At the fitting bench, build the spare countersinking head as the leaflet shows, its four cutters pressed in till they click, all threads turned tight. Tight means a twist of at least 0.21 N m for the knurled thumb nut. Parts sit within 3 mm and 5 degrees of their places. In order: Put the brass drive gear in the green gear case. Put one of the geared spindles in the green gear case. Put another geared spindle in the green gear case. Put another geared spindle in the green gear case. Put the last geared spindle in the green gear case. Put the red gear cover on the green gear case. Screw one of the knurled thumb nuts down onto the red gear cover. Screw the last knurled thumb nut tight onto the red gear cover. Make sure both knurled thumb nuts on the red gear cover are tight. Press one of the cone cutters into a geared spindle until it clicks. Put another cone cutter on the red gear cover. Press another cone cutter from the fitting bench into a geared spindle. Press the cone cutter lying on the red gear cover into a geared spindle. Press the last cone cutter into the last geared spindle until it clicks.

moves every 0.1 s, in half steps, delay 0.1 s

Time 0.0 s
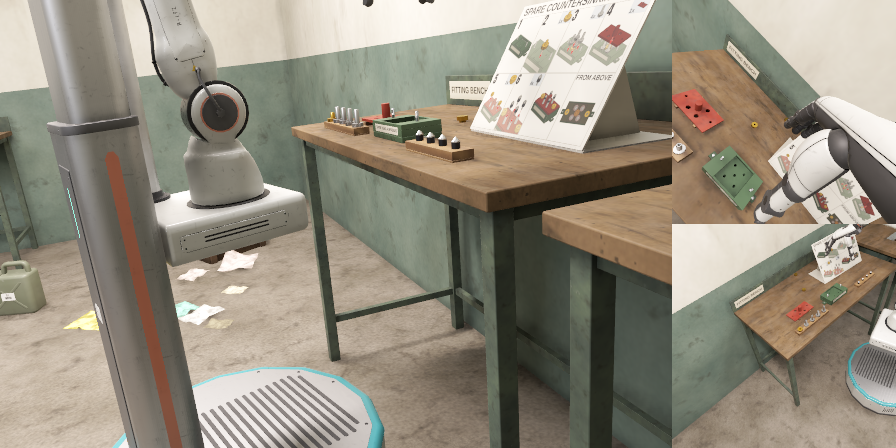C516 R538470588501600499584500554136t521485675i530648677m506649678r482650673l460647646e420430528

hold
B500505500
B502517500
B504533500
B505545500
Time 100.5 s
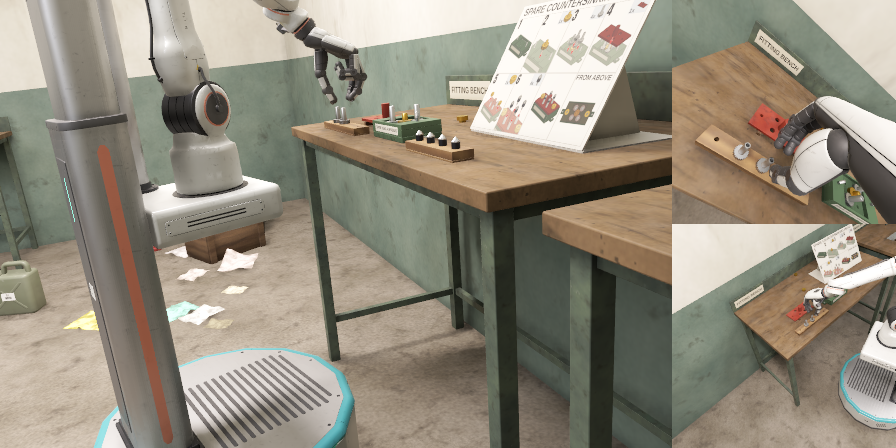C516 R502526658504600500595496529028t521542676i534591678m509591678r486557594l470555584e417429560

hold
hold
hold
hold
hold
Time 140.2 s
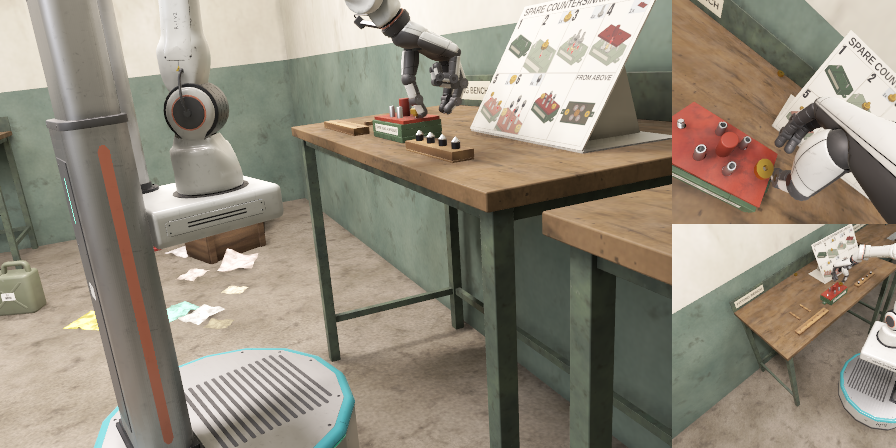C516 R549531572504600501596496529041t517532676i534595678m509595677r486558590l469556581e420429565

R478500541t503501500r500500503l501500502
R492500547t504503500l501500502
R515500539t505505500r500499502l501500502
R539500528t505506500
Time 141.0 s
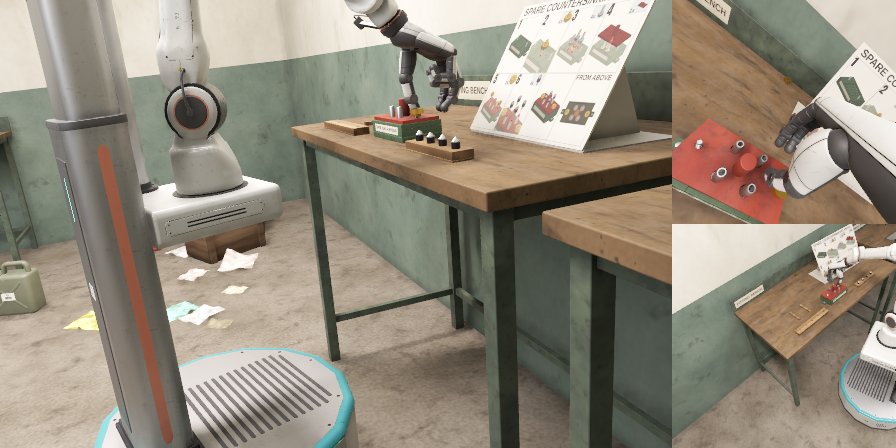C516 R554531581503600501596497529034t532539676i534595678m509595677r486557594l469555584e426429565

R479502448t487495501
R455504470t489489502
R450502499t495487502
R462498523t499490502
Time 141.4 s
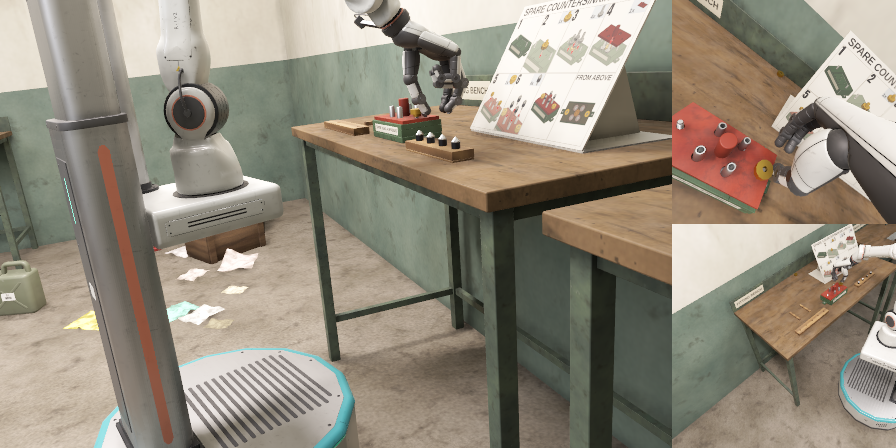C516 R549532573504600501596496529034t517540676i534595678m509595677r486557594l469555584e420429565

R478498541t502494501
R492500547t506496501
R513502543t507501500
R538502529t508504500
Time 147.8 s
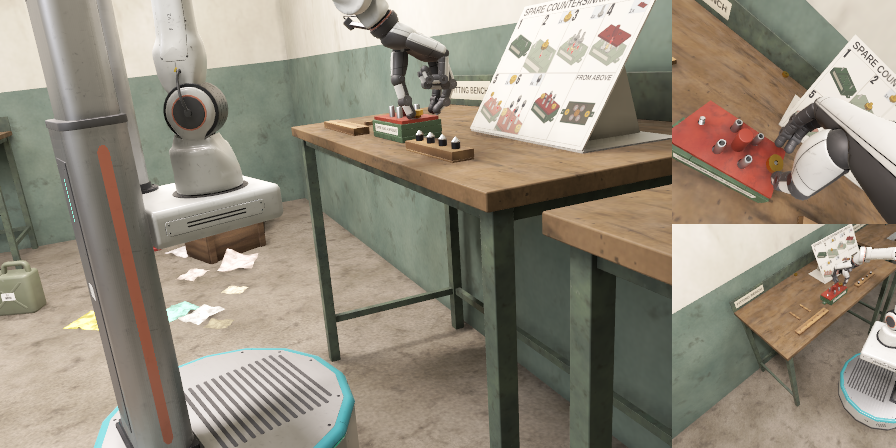C516 R545531578503600500595497530044t514530677i534595678m509595677r486557594l469555584e417429565

R468504506t509508499
R476502466t506505499
R501502433t503501500
R530502442
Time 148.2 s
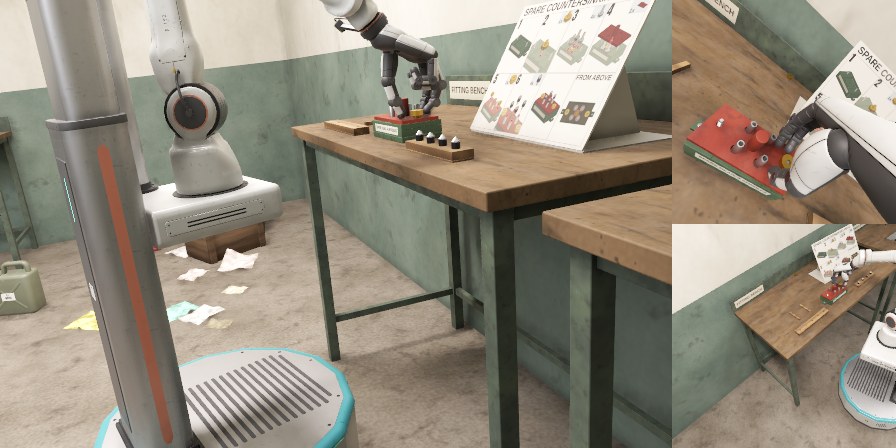C516 R541531577504600500596496529035t525538676i534595678m509595677r486557594l469555584e414429566

R546502477t499499501
R527502514t498498500
R496502535t497499500
R482502549t499501500
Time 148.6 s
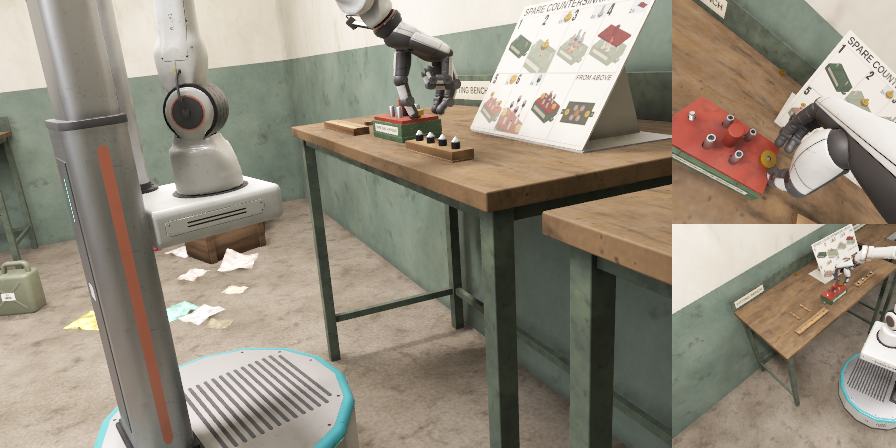C516 R547531573503600501596497529039t520535677i534595678m509595677r486557594l469555584e419429565

R489502557
R483502538t507505500
R468504506t507508499
R472504474501494498500t505505499
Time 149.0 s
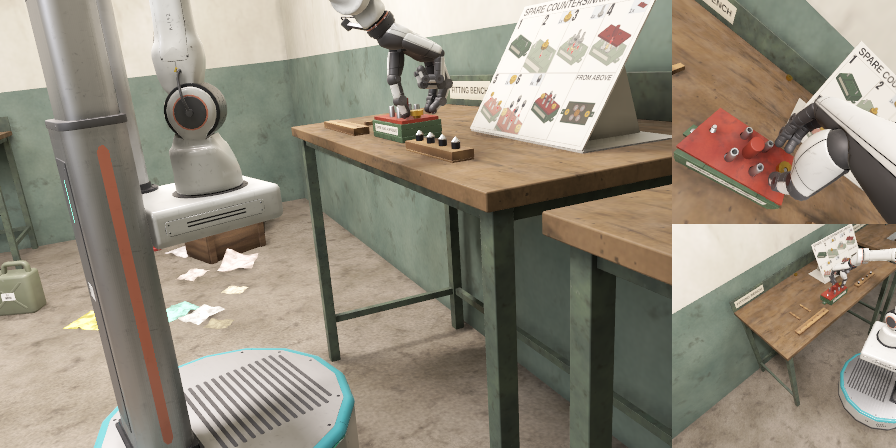C516 R543531581503600500596497529038t520536677i534595678m509595677r486557594l469555584e414429565

R498502453500482500500t503501500
R518502443500476500500t500499501
R534502466500470500500t499498501
R543502500500464500500t497497501
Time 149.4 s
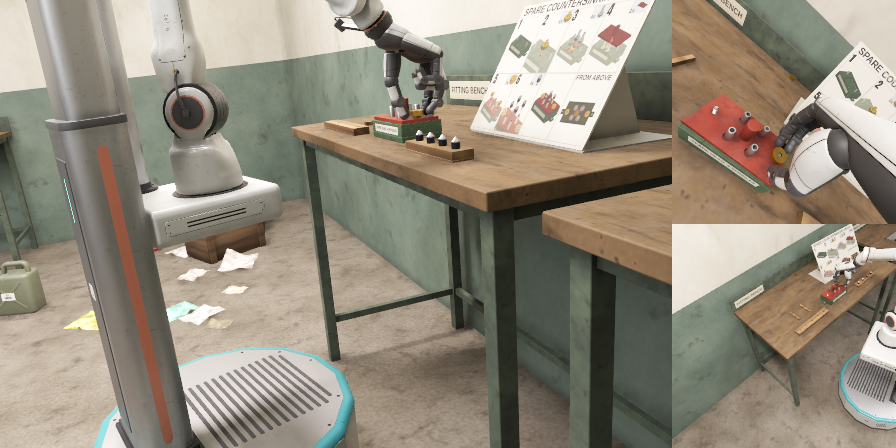C516 R544531572504600500591497542035t525539676i534595678m509595677r486557594l469555584e421429565

R524502524500462500500
R489502534501462498500t496498500
R468502521501462498500
R469502501500464503500t502501500
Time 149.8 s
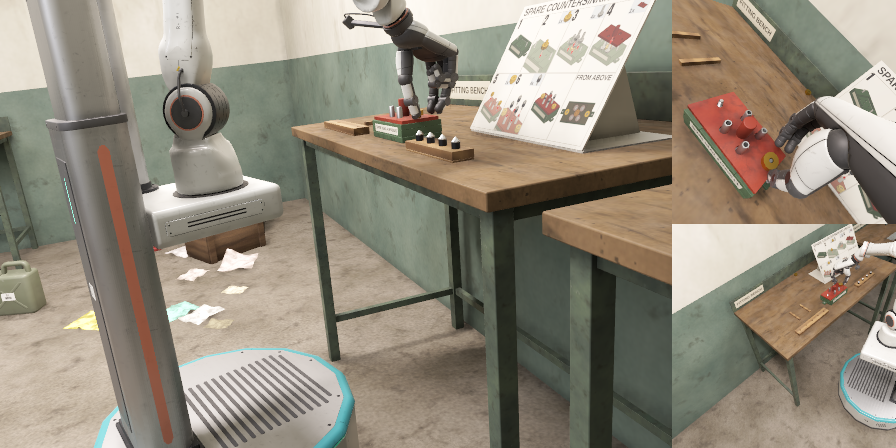C516 R546531576503600500575497566040t518534677i534595678m509595677r486557594l469555584e428429564

R481502493500474503500t503501500
Rt502501500
hold
Rt501499500
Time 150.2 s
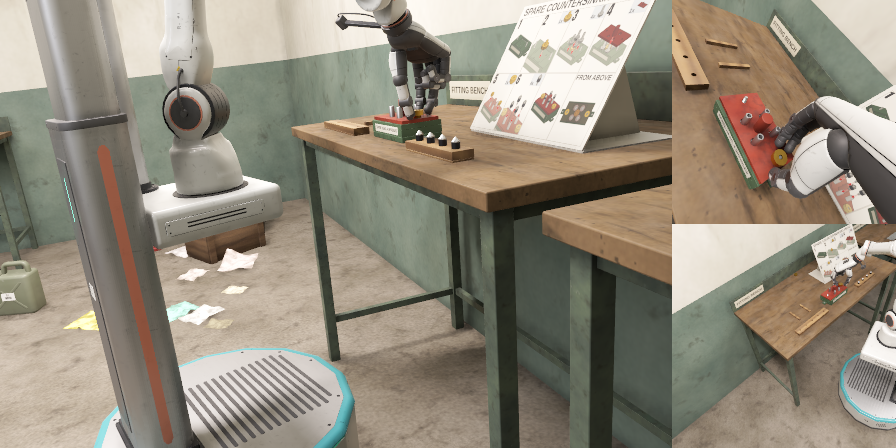C516 R543532575502600501565498576037t521537677i534595678m509595677r486557594l469555584e430429564

Rt501501500i500499500
R497500500t501505500i500495500m500496500
hold
Ri500495500m500496500
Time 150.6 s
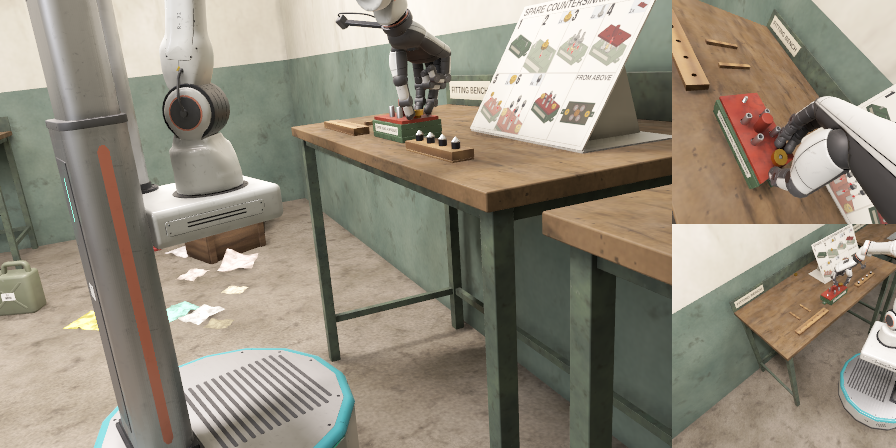C516 R542532575502600501565499576030t521540677i534591678m509592677r486557594l469555584e430429564

Rt500504500i500495500m500496500
Rt500504500i500495500m500496500
Rt500504500i500499500m500496500
Rt500501500m500496501
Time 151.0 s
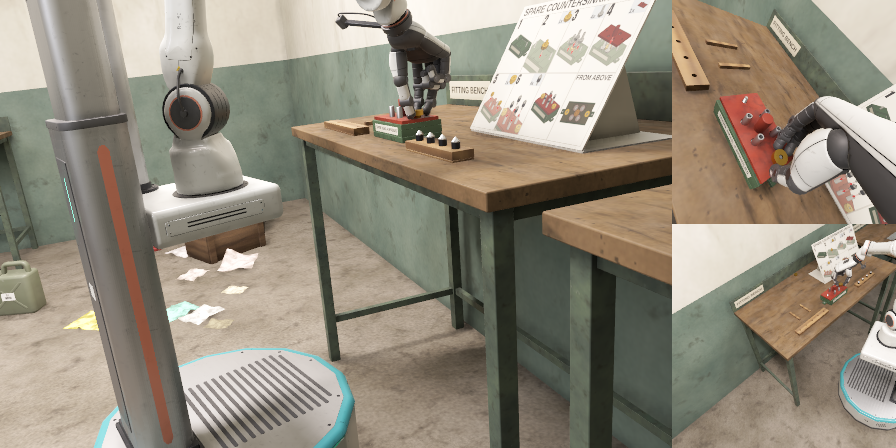C516 R542532575501600501565498576023t522543677i534589678m509588678r486557594l469555584e430429564

Rt500502499i500498499m500499500
Rt501516495i499490497m500494497r500501498l501501498
Rt502528491i498485495m499489494r500500496l501501496
Rm499489495r500500496
Rm499489495r500500496l501501496
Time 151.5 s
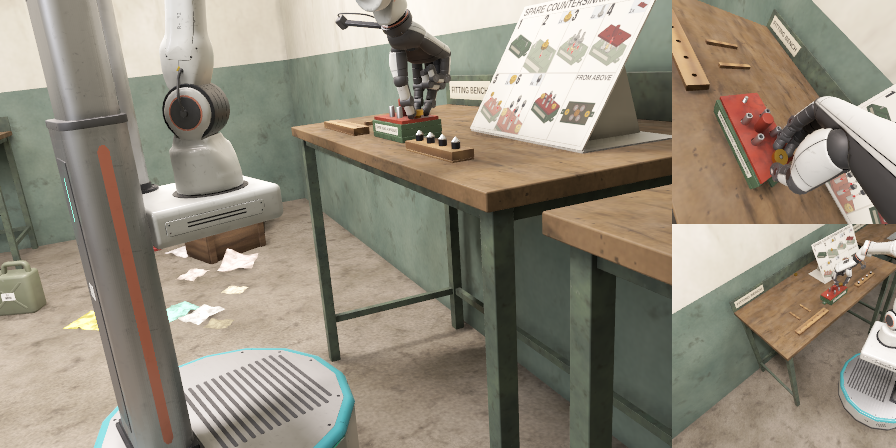C516 R542532575501600501565498576019t521546676i534587678m509586677r486557590l470556581e430429564

Rt503526491i497486495r500500496l501501497
Rt503527491i497485495m500488495r500501496l501501497
Rt503528490r500501496l500501497
Ri497484495r500501496l500501497
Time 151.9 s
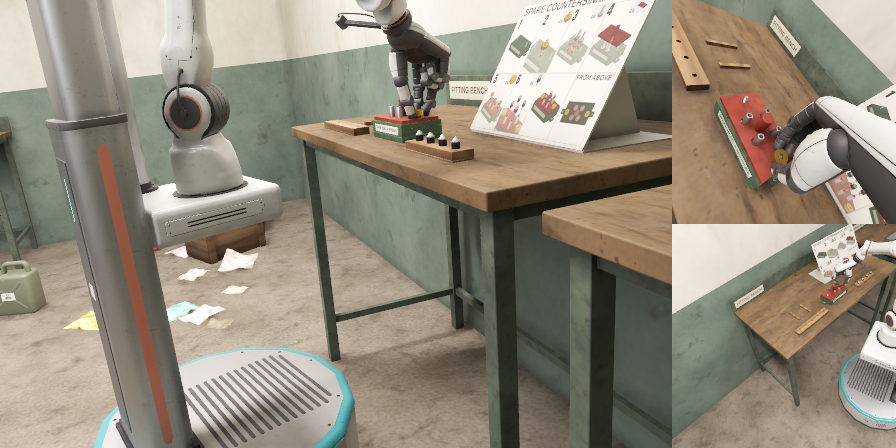C516 R542532575501600501565499576019t521546676i534586678m509586677r486558586l470558577e430429564

Rt503529490r500501496l500501497
Rt503530489m499487494r500501496l500501497
R500500500500506500500t503531489i497483494l500501497
R500500500500530500500t504532488m499486494r499502498
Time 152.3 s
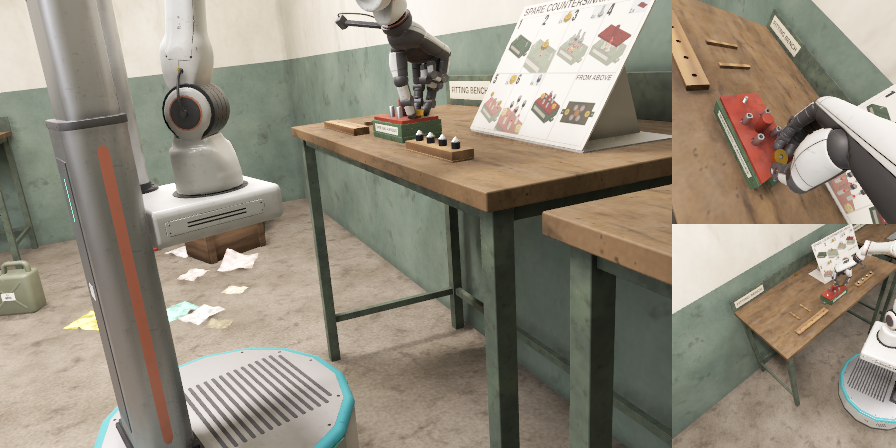C516 R542532575501600501566499575019t521546676i534586678m508586677r486558581l469559573e429429564

R500500500500552500500t504534487i496482493m500485493
R500500500498558499500t505536486i496481493r499502499
R500500500497550500500r500502499
R498500499497542500500m499485493
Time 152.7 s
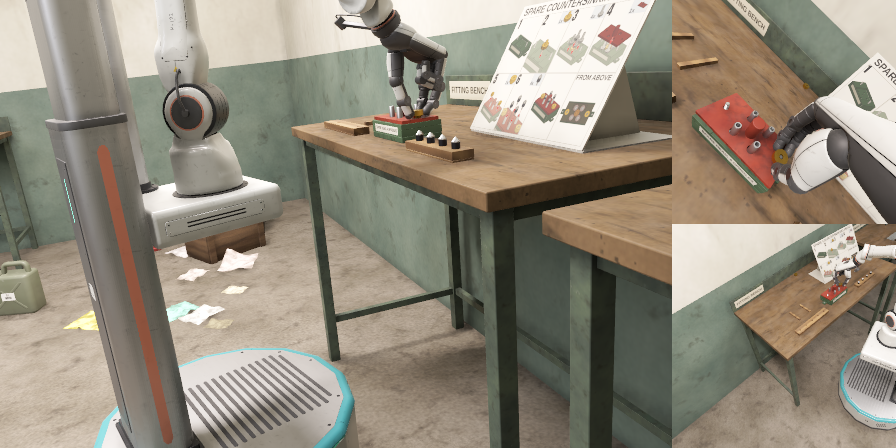C516 R542532576501600500589499545018t520546676i534586678m509586677r486561580l469559572e419429565

R498502499498538499500
R498502499498536499500
R498500499498524499500
hold
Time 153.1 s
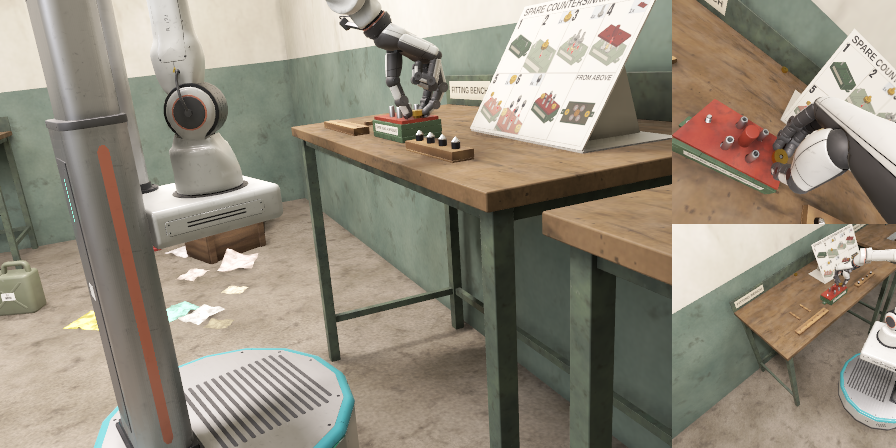C516 R542531576501600500598499521018t520546676i534586678m509586677r486561579l469559572e414429565

hold
hold
R500502497499516502500
R500502497499530502500
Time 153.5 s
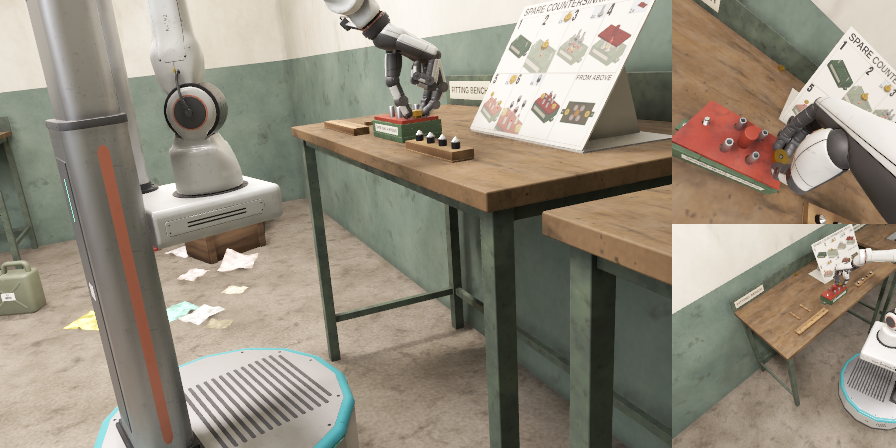C516 R542532576501600499599499517018t520546676i535586678m509586677r486561579l469559572e414429565

R500502497500534500500t507535486
R500502497500534500500
R500502497499536502500
R500502497497540500500
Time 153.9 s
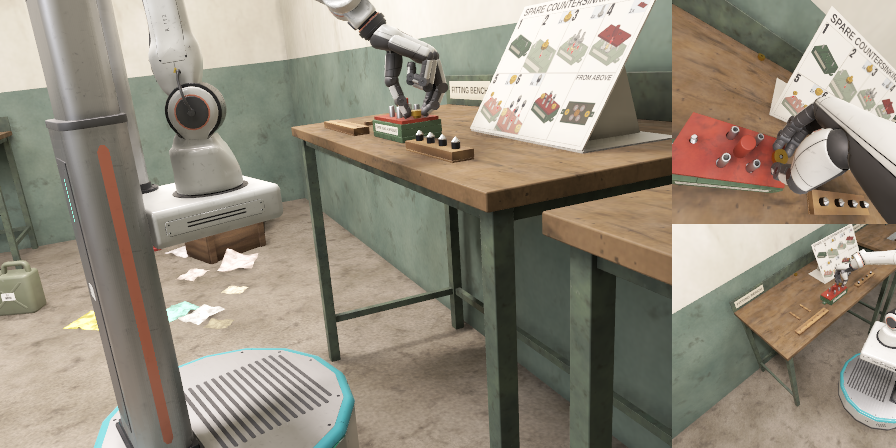C516 R542531576501600500600499491018t521546676i535586678m509586677r486561579l469559572e412429564

R500502497497542500500
R499502494499540502500
R499502494499532502500
hold
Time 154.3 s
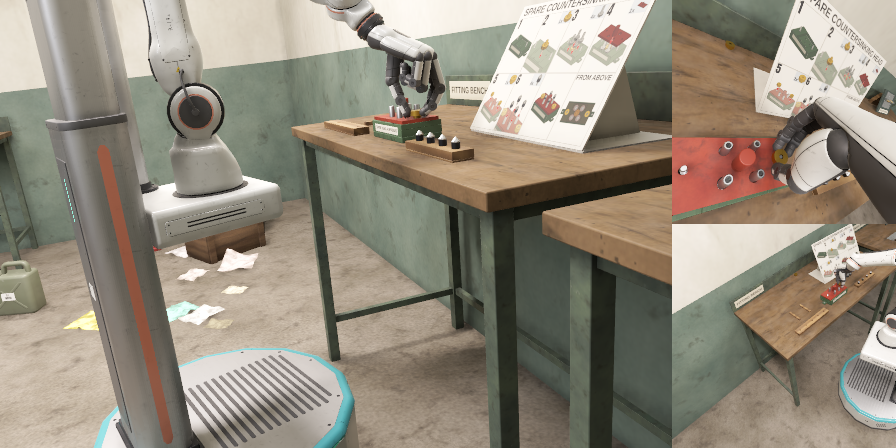C516 R542531576501600500594499465018t520546676i535585678m509586677r486561579l469559572e414429564

R499502494499506502500
Rt509536486
R499502494499502502500
hold
hold
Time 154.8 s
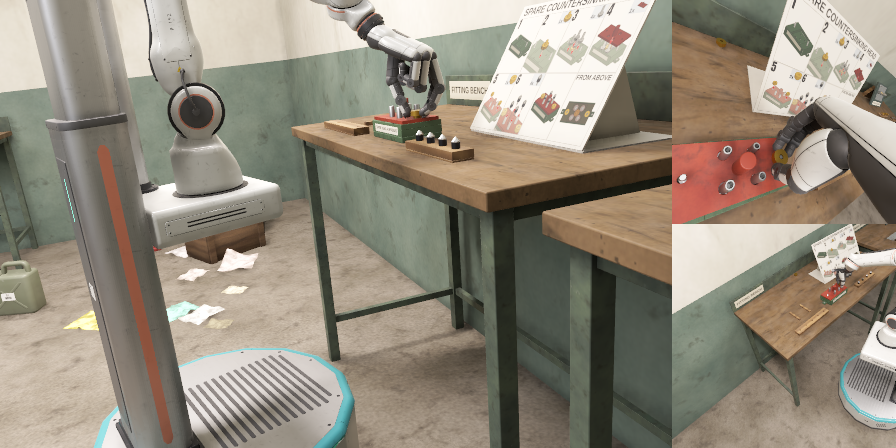C516 R542531576501600499593498463018t519546676i535585678m509586677r486561579l469559572e415429564

Rt505519495i498491497m499492497
Rt499500500i500499500m500499500
Rt500499500i500501500m500501500
Rt500499500i500502500m500502500
Rt500499500i500502500m500502500
Rt500498500i500502500m500503500
